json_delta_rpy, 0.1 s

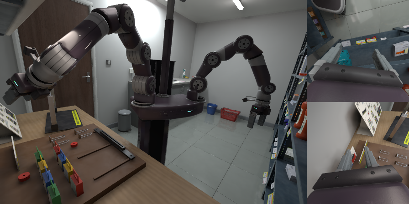R 164 -662 300, -54 -62 -57, -75 66 -1, 40. L 323 432 124, 0 0 -100, 0 100 0, 94. Base. Camera 733 -461 438, -86 43 -28, 43 90 7

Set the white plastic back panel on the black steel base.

{"right": {"position": {"x": -0.3, "y": 0.3, "z": 0.2}}, "base": {"forward": 8.1, "left": -0.1, "turn_left": 2.2}}
